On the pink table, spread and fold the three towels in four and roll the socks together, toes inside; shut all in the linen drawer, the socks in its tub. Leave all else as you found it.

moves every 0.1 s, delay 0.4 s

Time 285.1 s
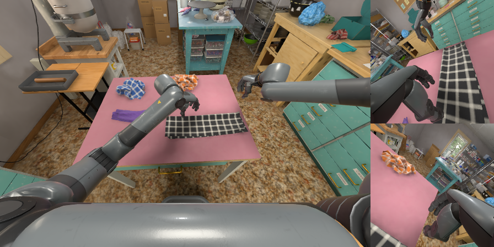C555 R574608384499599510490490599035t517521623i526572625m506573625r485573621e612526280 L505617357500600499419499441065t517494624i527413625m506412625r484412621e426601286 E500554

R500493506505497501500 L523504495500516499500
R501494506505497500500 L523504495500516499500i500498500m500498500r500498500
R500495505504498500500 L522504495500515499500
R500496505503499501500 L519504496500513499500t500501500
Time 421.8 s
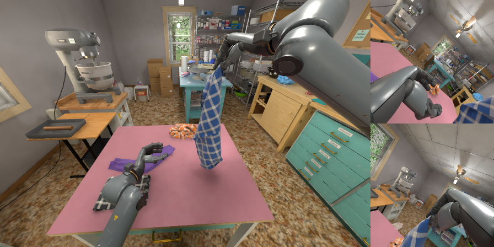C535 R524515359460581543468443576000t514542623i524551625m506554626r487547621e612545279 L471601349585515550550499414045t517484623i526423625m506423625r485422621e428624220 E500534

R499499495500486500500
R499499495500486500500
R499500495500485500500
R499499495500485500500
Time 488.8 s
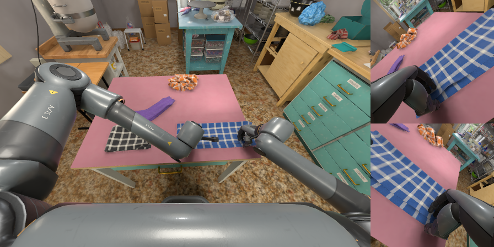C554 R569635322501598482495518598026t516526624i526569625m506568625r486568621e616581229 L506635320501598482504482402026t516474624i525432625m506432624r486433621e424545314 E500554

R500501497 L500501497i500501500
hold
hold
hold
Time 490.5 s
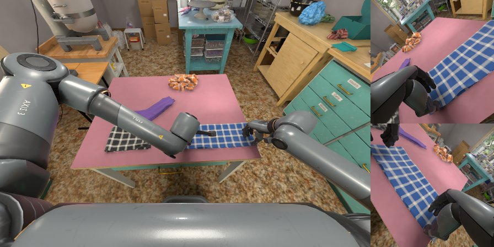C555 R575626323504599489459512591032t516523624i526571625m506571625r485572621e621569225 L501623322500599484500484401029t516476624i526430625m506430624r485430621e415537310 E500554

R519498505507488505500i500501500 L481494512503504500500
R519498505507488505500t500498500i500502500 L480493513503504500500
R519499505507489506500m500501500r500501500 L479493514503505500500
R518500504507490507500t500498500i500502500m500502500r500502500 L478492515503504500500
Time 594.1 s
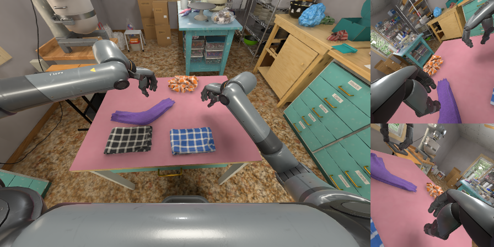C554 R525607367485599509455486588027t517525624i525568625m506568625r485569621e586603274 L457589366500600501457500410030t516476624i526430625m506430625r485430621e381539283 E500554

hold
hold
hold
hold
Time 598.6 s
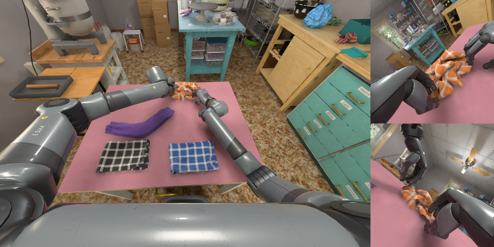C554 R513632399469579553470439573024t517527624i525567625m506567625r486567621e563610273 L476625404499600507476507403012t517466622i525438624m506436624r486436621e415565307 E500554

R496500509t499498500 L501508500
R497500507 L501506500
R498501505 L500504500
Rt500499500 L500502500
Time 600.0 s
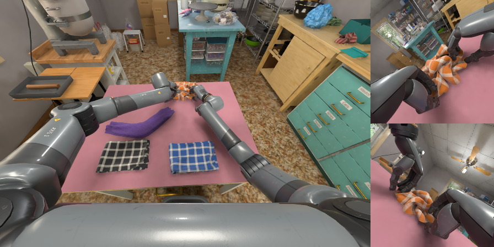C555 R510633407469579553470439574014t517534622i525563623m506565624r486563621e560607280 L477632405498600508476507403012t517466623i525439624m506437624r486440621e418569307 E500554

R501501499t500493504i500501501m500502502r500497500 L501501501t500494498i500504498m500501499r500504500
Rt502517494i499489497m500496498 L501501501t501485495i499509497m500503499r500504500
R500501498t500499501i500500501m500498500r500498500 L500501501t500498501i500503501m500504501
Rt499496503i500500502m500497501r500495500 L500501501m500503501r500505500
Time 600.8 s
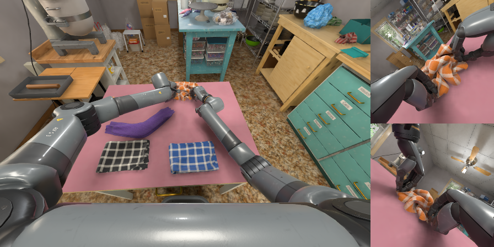C554 R510634406469579553470439573001t517542621i525559624m506558624r486558621e560608279 L477633406498600508476507403000t517459623i524445625m506443625r487445621e419569307 E500554

Ri499495500m500495500r500495500 Lt501493498i500505498m500502499
Rt500504500i500495500m500495500 Lt502481493i499512495m500505497
Rt500505500i499494499m500495500 Lt504469486i498519492m500508495
Rt500506500 Lt506463481i498523489m500511494
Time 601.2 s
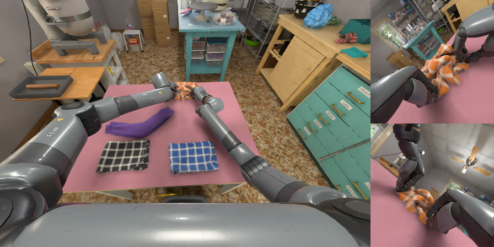C554 R510634406469579553470439573000t517540623i524554625m506554625r487551621e560608278 L477633406498600508476507403000t516460625i524449625m506449625r487451621e420569307 E500554

Rt502514495i499490497m500495498
Rt504528488i499483493m500491495 Lt507465481i498522489
Rt506537480i498477489m500488493
hold
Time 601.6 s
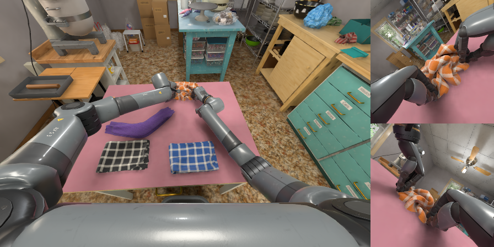C554 R510634406469579553470439573000t516541625i524551625m506549626r487547621e560608278 L477633406498600508476507403000t515456624i524450625m506450625r487452621e420569307 E500554

hold
Ri498478489
hold
hold
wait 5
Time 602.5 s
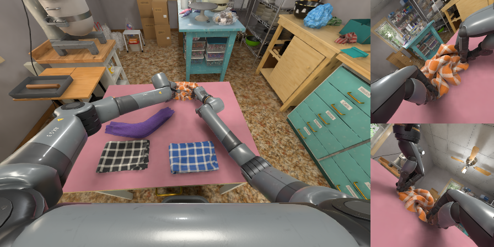C554 R510634406469579553470439573000t515545623i524550625m506549626r487547621e560608278 L477633406498600508476507403000t514455623i524451625m506449625r487452621e420569307 E500554

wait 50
L501499500499498500500m500511494
L501498500499496500500t507471485i499518491m500509495
L501498500499494500500t504488494i500506496m500502497r500495500
L502498500498492500500t503499499i500498500m500500499r500496500
L501498500498490500500t502508500i501493500m500494500r499492500
L501499500498488500500t501504501i500498500m500498501r500497500
L501500500497488500500t501509500i501493500m500493500r499493500e511498504
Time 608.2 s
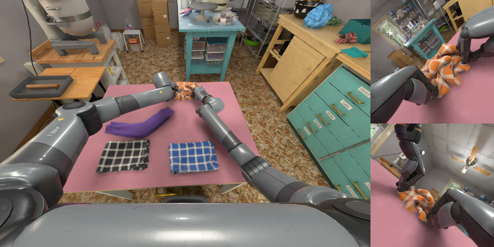C554 R510634406469579553470439573000t515545623i524550625m506549626r487547621e560608278 L478633406498600506481506402000t515455623i524449625m506449625r487451621e421569307 E500554

L501500500497489501500t500504500i500498500m500498500r500497500
L502500499498490501500t500508500i501493500m500493500r499492500
L501501499498491500500t500502500i500498500m500498500r500498500
L500501499498493500500t500507500i501493500m500493500r499493500
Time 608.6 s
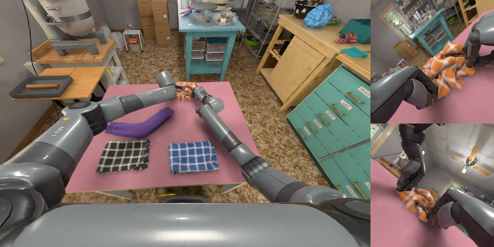C554 R510634406469579553470439573000t515545623i524550625m506549626r487547621e560608278 L478633406498600502498502400001t517462624i524444625m506444625r487444621e425569309 E500554

L500501500499495501500t500508500i501492500m500492500r499492500
hold
hold
Lr500499500
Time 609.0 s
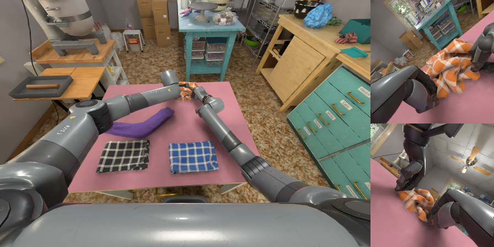C554 R510634406469579553470439573000t515545623i524550625m506549626r487547621e560608278 L478633405497600498512498401013t517468623i525438625m506439625r486438621e429569310 E500554

hold
hold
hold
L500502500
L501504499
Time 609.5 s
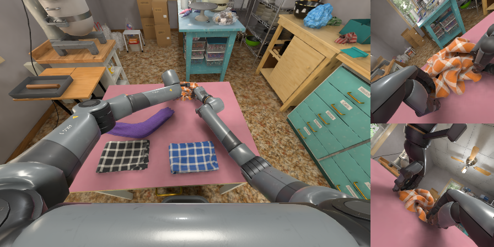C554 R510634406469579553470439573000t515545623i524550625m506549626r487547621e560608278 L479633406496600498514498401027t517475624i525431625m506432625r485431621e430569310 E500554

L501506499
L501506499
L502506499
L502506499
L501506499
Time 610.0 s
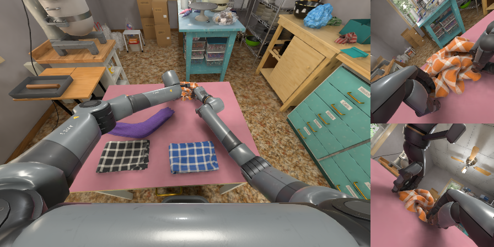C554 R510634406469579553470439573000t515545623i524550625m506549626r487547621e560608278 L479635405496600498514498401027t517475624i525431625m506432625r485431621e430570310 E500554

hold
L502505499
L501504499
Lm500499501
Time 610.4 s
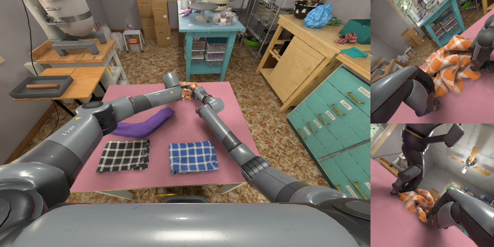C554 R510634406469579553470439573000t515545623i524550625m506549626r487547621e560608279 L479636406496600499514499401027t517475624i525432625m506432624r485431621e431571310 E500554

hold
Lm500498501
L501503499
Li500499500
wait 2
Lt500498500i500501500m500501500r500505500
Lt501492498i500504499m500502499r501506500
Lt500498500i500501500m500501500r500503500
Lt501494499i500503500m500502500r500502500
Lt500502501i500500501m500501501r500499500
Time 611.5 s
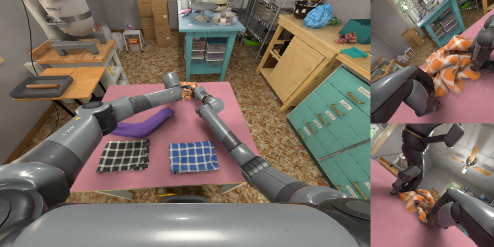C554 R510634406469579553470439573000t515545623i524550625m506549626r487547621e560608279 L479636406496600498514499401027t517475624i525432624m506432624r485431621e431571310 E500554

Lt500498500i500501500r500502500
Lt501489497i499507498m500504499r500502500
Lt500499500i500502500m500501500r500501500
L501503499t500494498i500505499m500502499r500502500
L501503499t499506502i500498501m500500501r500500499
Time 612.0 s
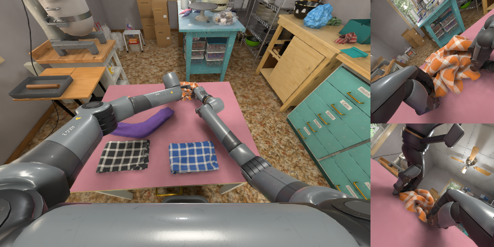C554 R510634406469579553470439573000t515545623i524550625m506549626r487547621e560608279 L479636406496600498514499401020t517470623i525433625m506433624r486436621e431571310 E500554

Lt500495499i500503499m500502500r500502500
Lt501487496i499507498m500504499
Lt503475489i499514495m500508497r500502500
Lt503480491r500502500
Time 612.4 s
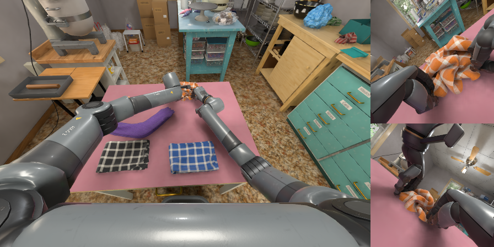C554 R510634406469579553470439573000t515545623i524550625m506549626r487547621e560608279 L479636406496600498514499401012t517465622i525437624m506435624r486438621e431571310 E500554

Lt503481491i499512495m500507498r500502500
L500503498t503480490i499513495m500507498r500502500
Li499514495r500502500
Lt503482491r500502500
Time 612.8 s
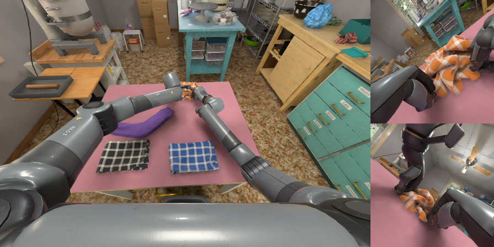C554 R510634406469579553470439573000t515545623i524550625m506549626r487547621e560608278 L480636406496600498514499401000t518456619i525442623m506439623r486440621e431571309 E500554

Lt503480490i499515495m500507498
Lt503479489i499516494r500501500
Lm500508497r500501500
Lt503478489i499517493m500508497r500502500
Lm500508497
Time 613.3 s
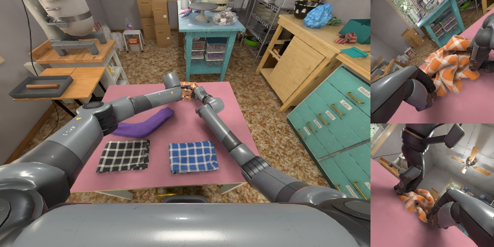C554 R510634406469579553470439573000t515545623i524550625m506549626r487547621e560608279 L480636406496600498514499401000t518455620i525441623m506441623r487443621e431571310 E500554

hold
Lt504478488m500508497
hold
Lm500508497
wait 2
Lm500508497
hold
Lt504477488
Li499518493r500501500
R500499500499500500500t506530484i498480490m500490494r500501500 L499502499
R500497500497501499500t504516492i499493497m500497497r500504500 L498500498499502499500
R500495500495502498500t502501499i500500499m500503499r499506500 L497497497500505499500m500509497
R500492499492504497500t501491500i501505499m500509499r499508500e498498504 L496492497500506500500i498519492r500501500
R501490499490505495500t501495500i500503499m500504499r500505500e502495508 L495489497500507500500t504478488
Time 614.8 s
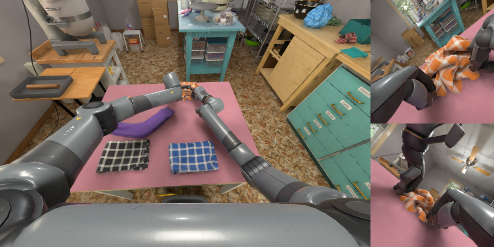C554 R510634406469579553470439574000t515545623i524550625m506549626r487547621e560608279 L480636405496600498514499401000t518455620i525441624m506442624r487446621e431571310 E500554

R501491499489505494500t501491500i501507500m500508500r499508500e505491512 L494488497501509500500i498520492r500501500
R500493500489504495500t500496500i500504500m500503500r500504500e503489514 L493490496501509499500m500503498r500501500
R500494502488505495500t500492500i501507500m500507500r499507500e498489515 L492491496501509499500m500504498
R499495502488505495500t500495500m500504500e497488517 L490492495501509500500r500501500
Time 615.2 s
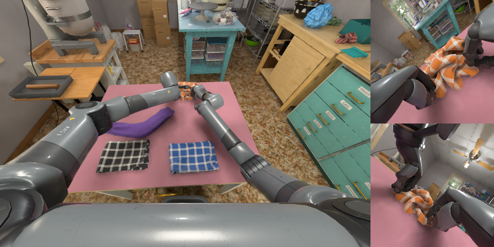C554 R511631405476586545472450582000t516539623i524554624m506556624r487555621e560606280 L478633404497600499505499400000t517452620i525441624m506448622r487447621e426570309 E500554

R498495502488504495500t500494500i501507500m500506500r499506500e499484519 L489493495500509500500t504477488
R499496502488505494500t500496500e498482520 L489493495500509499500
R499496502488505494500t500495500i500505500m500505500r500505500 L488494495501509499500i498520491
R499497502489505495500t500495500i500504500m500505500r500505500 L487495496501509500500i498521491r500501500
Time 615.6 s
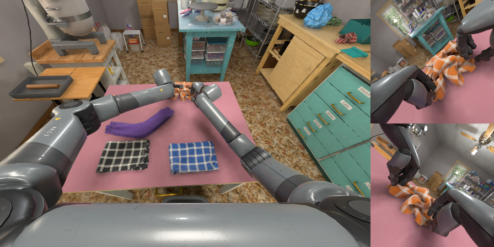C555 R510629405485594530474467591014t517532623i525562624m506562624r486562621e560601287 L474629402497600501490501400000t517452620i525442624m506449622r487448621e417567307 E500554

R498497501491504496500i500504500 L487496497501508500500m500504498
R498498501492503496500t500496500m500503500r500503500e496484513 L489497497500506499500
R499499501494502497500 L493498497500504500500
R501499501497502499500 L496499498500503500500
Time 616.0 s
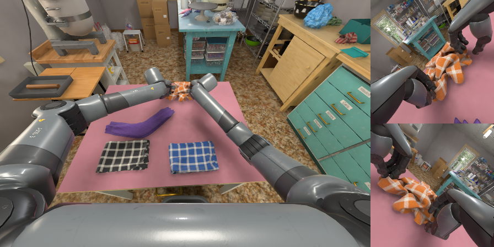C554 R510628405495599513479487597025t517526623i525568624m506568624r486568621e557594295 L469626400498600503476502403000t517452620i525441625m506449622r487448621e410565304 E500554

hold
hold
hold
R499500500499502499500
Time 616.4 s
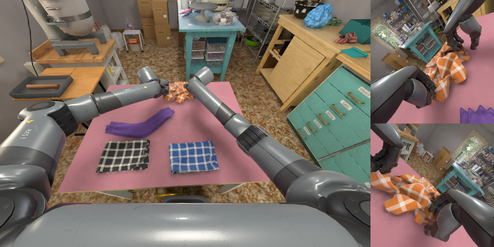C555 R510627405499600504483496598031t517523623i526570624m506571624r485571621e555589299 L466625399498600504469503405000t517452620i525441625m506449622r487449621e406564302 E500554

R497501500499504499500i500501500r500499500e499496503
R495501500500506500500t501504500i500499500m500499500
R495501501499508500500t500502500m500498500r500498500e499493505
R494503501499510500500t500504500m500499500r500499500e498490507
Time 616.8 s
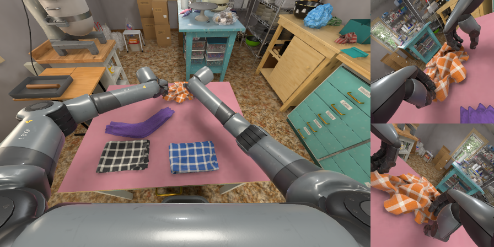C554 R510627405500600503484497599032t517522623i526570624m506571624r485571621e554589300 L465625399498600504469503405000t517452620i525441625m506449622r487449621e406564302 E500554

R496505501499512500500t501509498i500495499m500497499r500498500e496491506
R496506501499512500500t500499500i500501500m500500501r500499500
R497507501499511500500t500504500i500498500m500498500r500498500
R497507500499510500500t499497501i500501501r500499500
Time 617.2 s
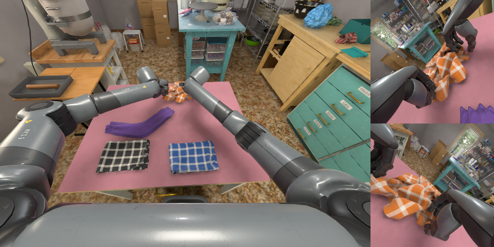C554 R508628406500600502496499600028t517525623i526570624m506569624r485570621e554586302 L465625399498600504469503405000t517452620i525441625m506449622r487449621e406564302 E500554

R498508500499509500500t500501500r500496500
R499507501499506500500t501507498i500496499m500497499r500495500
R499505500499504500500t500498500i500499500m500500501r500501500
R500503500r500502500
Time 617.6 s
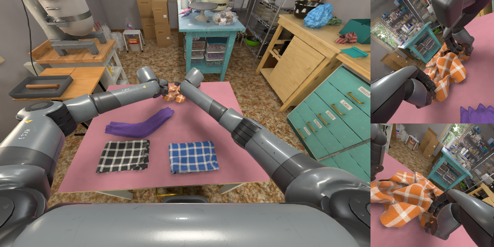C555 R506632406500600499513501599022t517529623i525568624m506568624r486568621e549584303 L465625399498600504469503405000t517452620i525441625m506449622r487449621e406564302 E500554

Rm500501501r500503500
Rt500498501
hold
hold
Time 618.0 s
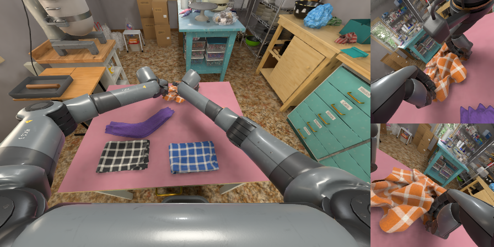C554 R506634406500600498520502598022t517529623i525566624m506567625r486566621e546583304 L465625399498600504469503405000t517452620i525441625m506449622r487449621e406564302 E500554

hold
hold
R501501500
R501503500
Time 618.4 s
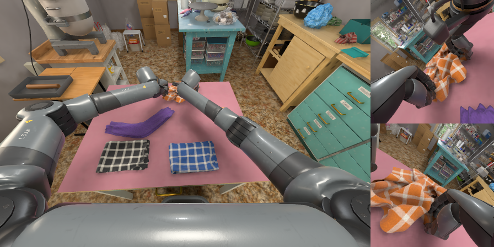C554 R506634406500600498520502598024t517527624i525567625m506567625r486567621e546583304 L465625399498600504469503405000t517452620i525441625m506449622r487449621e406564302 E500554

R500505500
R499506500
R500505500
R500506500
hold
R500505500m500501500
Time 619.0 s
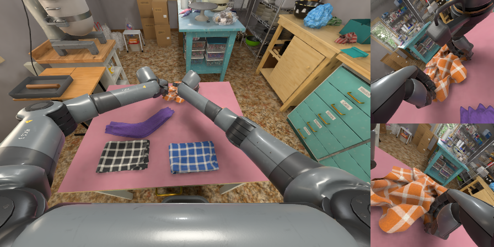C554 R506635406500600498520502598024t517527624i525567624m506567625r486567621e545583303 L465625399498600504469503405000t517452620i525441625m506449622r487449621e406564302 E500554

R500504500i500502501
hold
Rm500501500
Ri500503501
R500503500
Ri500504501
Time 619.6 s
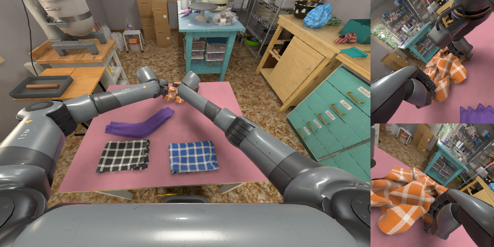C554 R506635407500600499520501598024t517526624i525566624m506567625r486567621e545583304 L465625399498600504469503405000t517452620i525441625m506449622r487449621e406564303 E500554

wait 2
Rt500502500i500501500m500499500r500495500
Rt500507498i500497499m500498499r501494500
Rt501512497i500494499m500497499
Rt501511497m500497499r500497500
Rt501513496i499492498m500496499
R500503498t501514495i499489497m500495499r500498500
Rt502515494i499489496m500494498
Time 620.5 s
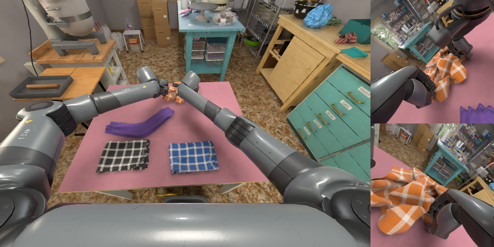C554 R506636407500600499520501598018t517531623i525565624m506566624r486563621e545583304 L465625399498600504469503405000t517452620i525441625m506449622r487449621e406564303 E500554

Rt501509497r500498500
R500502499t501504500i500495499m500497500r500497500
R500503500t501499501i500496500m500499501r500497500
Rt501496502i500498500m500500501r500497500
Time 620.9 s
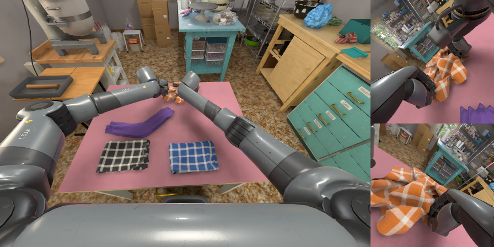C554 R506636407500600498520502598000t518546618i524556622m506560623r486560621e545583304 L465625399498600504469503405000t517452620i525441625m506449622r487449621e406564302 E500554

Rt501495502i500499500m500500501r500497500
Rr500498500
Rt500494503i500501501m500501501r500501500
Rt500493503i500505502m500502501
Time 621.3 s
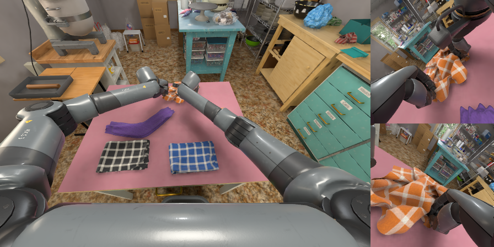C554 R506636407500600498520502598000t517547619i524555623m506558623r487557621e544583304 L465625399498600504469503405000t517452620i525441625m506449622r487449621e406564303 E500554

Rt500500501i500501501m500500501r500499500
R500504499t501508497i500498499m500497499
Rt501507498i500498500m500497499r500497500
Rt501508497i500497499m500497499
